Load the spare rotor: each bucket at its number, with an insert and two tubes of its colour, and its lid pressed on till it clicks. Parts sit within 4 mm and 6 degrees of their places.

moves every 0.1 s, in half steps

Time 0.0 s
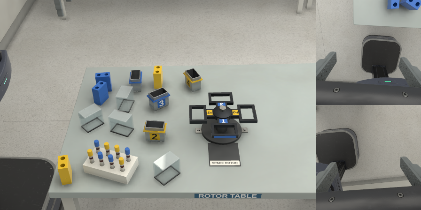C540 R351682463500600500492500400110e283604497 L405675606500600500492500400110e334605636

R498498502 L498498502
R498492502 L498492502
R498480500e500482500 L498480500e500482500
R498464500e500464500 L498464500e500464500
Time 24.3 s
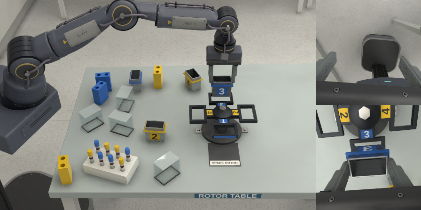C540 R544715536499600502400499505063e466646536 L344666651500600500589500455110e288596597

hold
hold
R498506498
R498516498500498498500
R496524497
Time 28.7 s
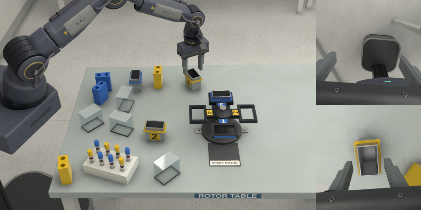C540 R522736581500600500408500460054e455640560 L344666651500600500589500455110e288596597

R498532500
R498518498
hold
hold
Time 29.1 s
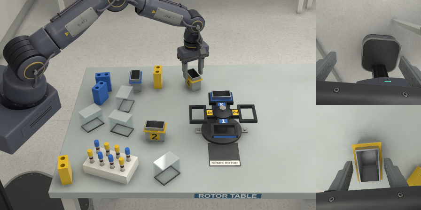C540 R522739581500600500408500460054e456643561 L344666651500600500589500455110e288596597

R498498500500498498472
R498498500
R496498499500500500500
hold
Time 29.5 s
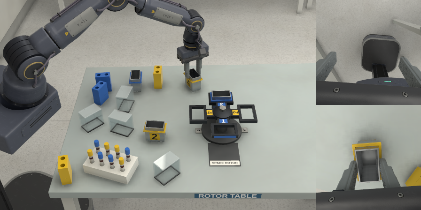C540 R522739581500600500408500460037e456642561 L344666651500600500589500455110e288596597

hold
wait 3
R498484498
R499472494
R499464478500504500500
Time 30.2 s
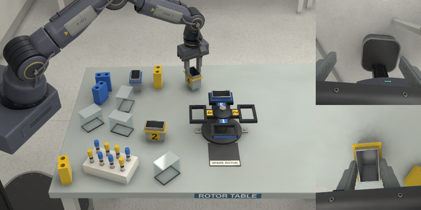C540 R522736580500600500408500460037e456641560 L344666651500600500589500455110e288596597

R496466457500510502500
R498458433500514500500
R498452417500516500500
R498448409500518500500
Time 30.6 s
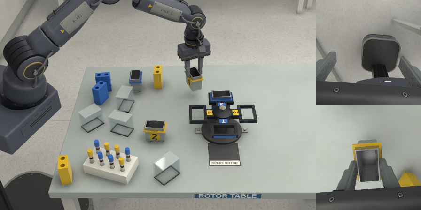C540 R522728565500600500405500470037e454633554 L344666650500600500589500455110e288596597

R498448407500520500500
R499446403500520500500
R496448408500518500500
R496454417500518500500
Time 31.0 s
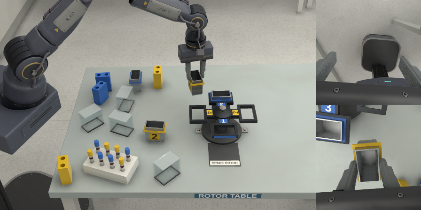C540 R522717545500600500401500484037e452624544 L344666650500600500589500455110e288596597

R497460427500516500500
R499474429500514502500
R499490429500514500500
R498498419498516500500
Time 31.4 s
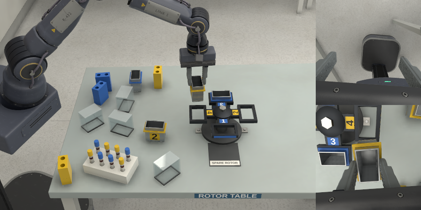C540 R522713530500600500400500495037e451621538 L344666651500600500589500455110e288596597

R497502415498518500500
R496504431500514498500
R497504453500510498500
R497502477
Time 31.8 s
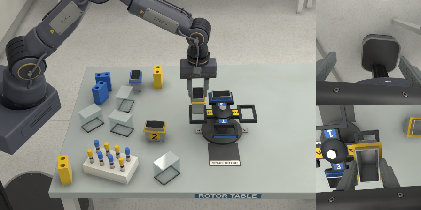C540 R522714517500600500400500505037e453622532 L344666650500600500589500455110e288596597

hold
hold
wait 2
R498506498
R499514496500500498500
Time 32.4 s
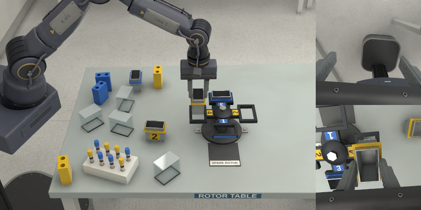C540 R522715517500600500400500504037e453622532 L344666651500600500589500455110e288596597

R498522498
R498524500
R498524500
R498524500
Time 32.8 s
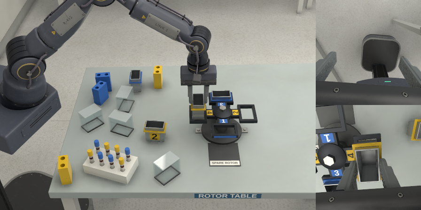C540 R522721516501600500400501504037e455625532 L344666651500600500589500455110e288596597

R496524499
R496524497
R498524498
R498524500
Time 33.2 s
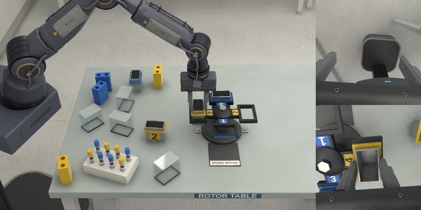C540 R522727516501600500400501505037e457627533 L344666651500600500589500455110e288596597

R498520500
R496514499
hold
R498500500
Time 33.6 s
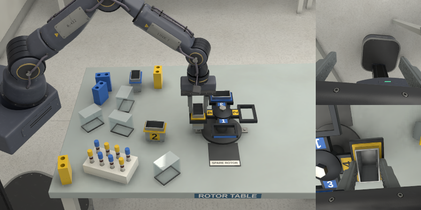C540 R522730516501600500400501504037e458629533 L344666651500600500589500455110e288596597

hold
hold
R496498499500500500511
hold
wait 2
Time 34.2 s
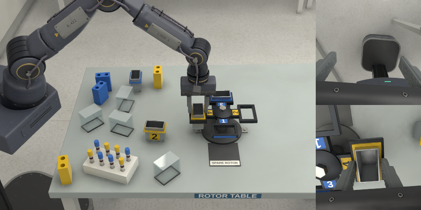C540 R522731516501600500400501504048e458629533 L344666651500600500589500455110e288596597

hold
hold
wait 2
R498482500
R494466497500500500532
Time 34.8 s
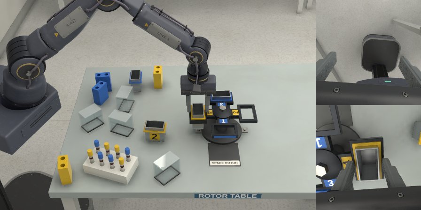C540 R522728516501600500400501504048e458629533 L344666651500600500589500455110e288596597

R479460495496500499500
R459466492490502500500
R443476489486504502500
R433486486483506504500
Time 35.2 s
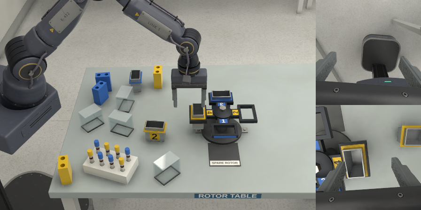C540 R513723515500600492400500506080e451621535 L344666651500600500589500455110e288596597

R428494483481506503500
R426498483481506503500
R435504486484504502500
R445512490486504502500
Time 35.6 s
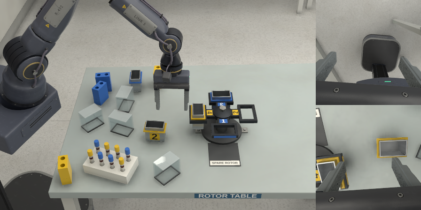C540 R499723512498598480401500510080e444614539 L344666651500600500589500455110e288596597

R443524487486504502500
R435534486484504502500e492504541
R443530489486504502500
R459520492490502502500
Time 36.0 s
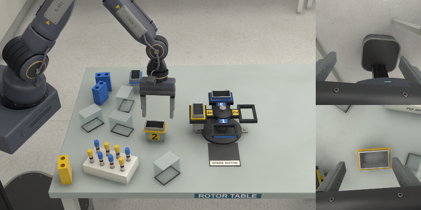C540 R488730509496595470401500513080e442615546 L344666651500600500589500455110e288595597

R477510494494502501500
hold
R498498500
hold
R498500498
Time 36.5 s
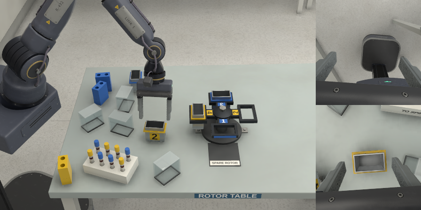C540 R486730509495595468401500514080e442615548 L344666651500600500589500455110e288596597

R498514500
R496530501
R498538502
R498534500
